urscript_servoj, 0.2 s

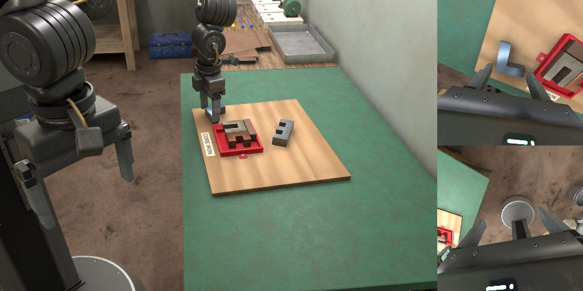R joints 138 -9 -131 103 -32 37 -157, 456 9 253, 0 0 -100, 0 -100 0, 110. L joints 4 112 -60 136 -33 -17 1, 175 524 43, 0 0 -100, 92 -38 0, 74. Torso joints 735. Base. Camera 839 -145 599, -56 59 -58, 73 68 -1
servoj([2.4106, -0.1517, -2.2902, 1.8031, -0.5621, 0.6384, -2.7344]) # right
rq_move(0) # right
servoj([0.0712, 1.9635, -1.0445, 2.3808, -0.5759, -0.2919, 0.0191]) # left
rq_move(84) # left
set_torso([0.735])
set_base([0.000, 0.000, 0.0000])

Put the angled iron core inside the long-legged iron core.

servoj([2.4108, -0.1511, -2.2902, 1.8040, -0.5620, 0.6380, -2.7343]) # right
servoj([0.0703, 1.9588, -1.0467, 2.3769, -0.5744, -0.2942, 0.0160]) # left
rq_move(177) # left
set_base([0.000, 0.000, 0.0003])
